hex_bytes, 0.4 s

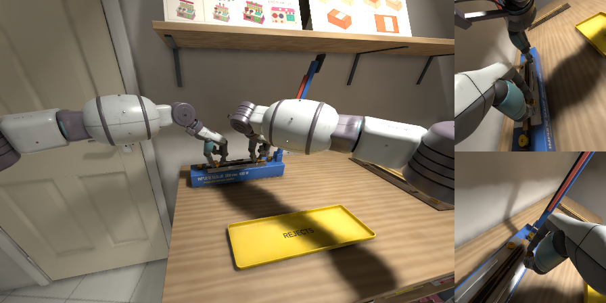R 141 333 618, -5 98 17, 88 -4 47, 5, tips 21 40 153, 24 76 154, 9 55 79. L -45 334 576, 3 100 0, -88 2 -47, 5, tips 22 -41 153, 24 -77 155, 9 -56 78. Base. Head 14 26. Camera 448, 0 44 90, 100 0 0

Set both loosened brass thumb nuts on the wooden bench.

5407627FC8728056B1FFF800800800800800800800800800AB48B08777C6802697FFF800800800800800800800800800800800800800800
